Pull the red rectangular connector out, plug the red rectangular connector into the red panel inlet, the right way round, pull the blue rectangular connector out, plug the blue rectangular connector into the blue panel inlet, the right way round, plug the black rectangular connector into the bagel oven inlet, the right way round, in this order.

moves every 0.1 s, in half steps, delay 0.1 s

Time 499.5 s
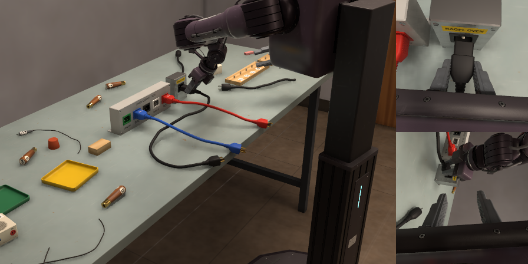C528 R559667723403522487480404482046e678595716 L495699720452582532555500583033e499616632

L490496498497494501500
L490494503
L490496505
L485496505
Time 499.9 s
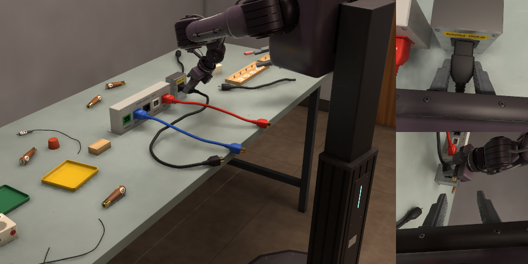C528 R559667723403522487480404482046e678595716 L493699721451582530554501584033e499616632

L488496504
hold
hold
hold
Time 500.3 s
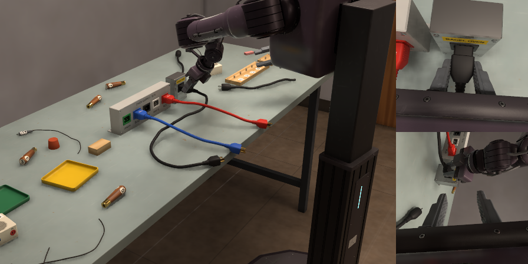C528 R559667722403522487481404481046e678595716 L492699722451582530554501584033e500615633

hold
L483496506
L473494513501496503500
L468494515502498505500
